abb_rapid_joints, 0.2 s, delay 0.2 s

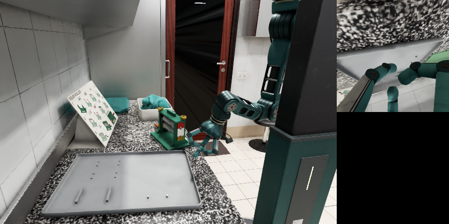R joints -107 -2 114 -22 -107 -36, 3 374 922, -20 59 -78, -74 43 51, 10, tips 0 0 152, 17 10 113, -17 10 112. Torso joints 777. Base. Camera -686 632 1358, 92 -19 -33, -20 -98 1
MoveAbsJ [-107.5,-1.6,114.5,-22.5,-107.0,-35.8], vmax, fine, tool0;
g_MoveTo 9.6;
Set_thumb [0.0,0.0,152.2];
Set_index [16.8,9.7,112.8];
Set_middle [-17.2,9.9,112.4];
Set_torso [776.8];
Set_base [0.0,0.0,0.0];

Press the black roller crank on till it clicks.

MoveAbsJ [-110.9,-3.6,125.9,-27.1,-109.0,-32.1], vmax, fine, tool0;
g_MoveTo 9.7;
Set_thumb [0.0,-0.1,152.2];
Set_index [16.9,9.6,112.7];
Set_middle [-17.3,10.3,113.1];
Set_base [0.1,0.0,0.0];
